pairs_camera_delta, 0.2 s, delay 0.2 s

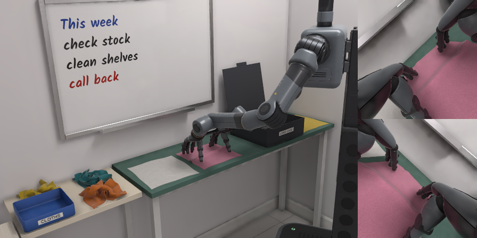R 216 146 1870, 3 95 31, -70 -20 69, 96, tips 17 -13 122, 29 106 124, 6 107 125, -18 107 121. L 82 180 1779, 4 95 32, 44 27 -86, 96, tips 17 13 122, 29 -106 123, 6 -107 124, -18 -107 121. Base. Camera 740, -5 -95 -30

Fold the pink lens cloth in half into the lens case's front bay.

R: position x=+0 y=+2 z=+1 thumb thumb_x=+0 thumb_y=+0 thumb_z=+0 index index_x=+0 index_y=+0 index_z=+0 middle middle_x=+0 middle_y=+0 middle_z=+0 ring ring_x=+0 ring_y=+0 ring_z=+0 | L: position x=+0 y=+3 z=+1 thumb thumb_x=+0 thumb_y=+0 thumb_z=+0 index index_x=+0 index_y=+0 index_z=+0 middle middle_x=+0 middle_y=+0 middle_z=+0 ring ring_x=+0 ring_y=+1 ring_z=+0 | base forward=+0 left=+0 turn_left=+0.0
